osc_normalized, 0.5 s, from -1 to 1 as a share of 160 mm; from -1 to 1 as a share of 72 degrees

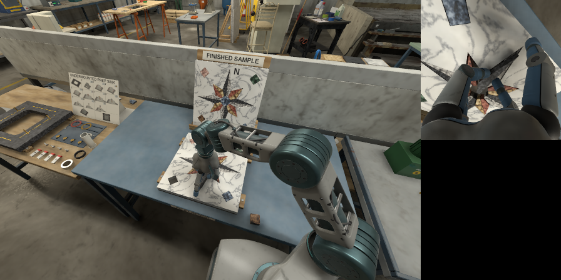R 373 322 56, 0 1 -100, 11 99 1, 11, tips 0 -15 157, 97 0 156, 0 16 157, -98 0 156. Base. Camera 16 187 693, 65 21 -73, 30 -95 0

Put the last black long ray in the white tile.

[-0.075, 0.016, -0.027, 0.000, 0.000, 0.000, 1.00, 0.000, 0.000, 0.000, 0.000, 0.000, 0.000, 0.000, 0.000, 0.000, 0.000, 0.000, 0.000, 0.000, 0.000, 0.000]
